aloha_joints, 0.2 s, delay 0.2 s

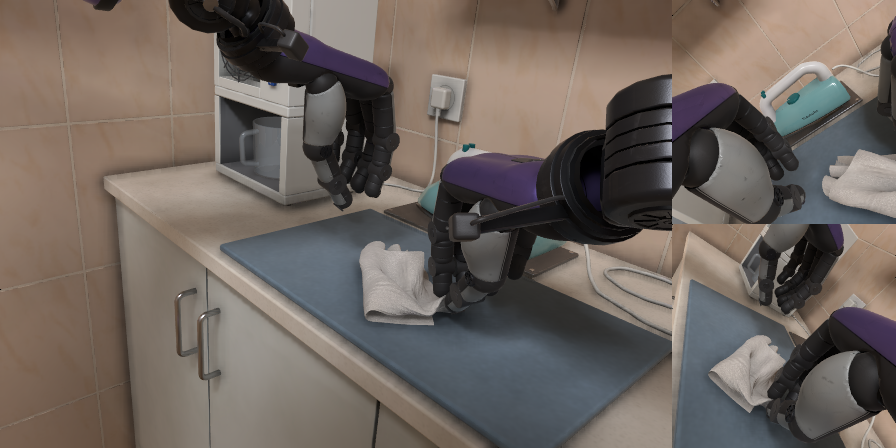R joints -51 114 47 127 32 -41 77, 774 -372 895, 33 6 -94, 91 26 34, 0, tips 27 71 216, 36 95 218, 7 89 219, -22 89 213, -48 92 191. L joints 123 -5 -126 68 -79 22 -143, 926 -238 965, 17 -17 -97, -71 66 -24, 23, tips 26 -57 217, 37 -106 220, 7 -107 219, -22 -107 213, -48 -111 191. Torso joints 337. Camera 169 -256 1204, 93 5 -37, 8 -99 7
[2.138, -0.088, -2.200, 1.185, -1.383, 0.376, -2.494, 0.14, 0.026, -0.057, 0.217, 0.037, -0.106, 0.220, 0.007, -0.107, 0.219, -0.022, -0.107, 0.213, -0.048, -0.111, 0.191, -0.890, 1.992, 0.815, 2.224, 0.553, -0.709, 1.351, 0.00, 0.027, 0.071, 0.216, 0.036, 0.095, 0.218, 0.007, 0.089, 0.219, -0.022, 0.089, 0.213, -0.048, 0.092, 0.191, 0.337]

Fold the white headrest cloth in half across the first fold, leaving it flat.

[2.135, -0.089, -2.202, 1.185, -1.384, 0.373, -2.492, 0.14, 0.026, -0.057, 0.218, 0.037, -0.107, 0.219, 0.007, -0.107, 0.219, -0.022, -0.107, 0.213, -0.048, -0.110, 0.191, -0.932, 1.941, 0.781, 2.270, 0.244, -0.699, 1.542, 0.00, 0.029, 0.090, 0.209, 0.036, 0.084, 0.214, 0.007, 0.084, 0.216, -0.022, 0.089, 0.213, -0.048, 0.092, 0.191, 0.339]
